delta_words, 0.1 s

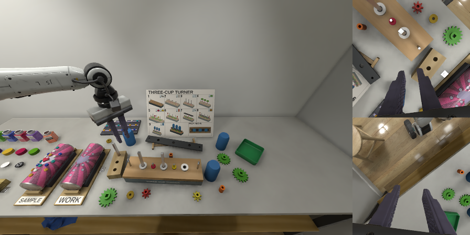R 378 244 50, 0 100 0, -68 0 73, 45. L -226 372 342, 0 100 -1, -64 0 -77, 24. Base. Head 10 38. Camera 572, 0 61 79, 100 0 0

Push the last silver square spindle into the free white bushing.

R right 0 L left 38 down 15 away 12 ccw 12 B500500500 E499500
